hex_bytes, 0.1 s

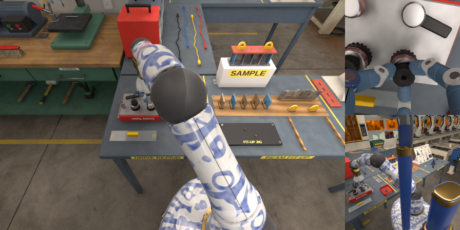R -99 567 491, -1 100 0, 93 1 -36, 20, tips 0 -17 145, 19 7 146, -13 11 145. Base. Camera 1522, 0 81 59, 100 0 0

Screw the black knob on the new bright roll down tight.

8067FE8007FF80BA9BF6F8008008007EC815801800800800800800800
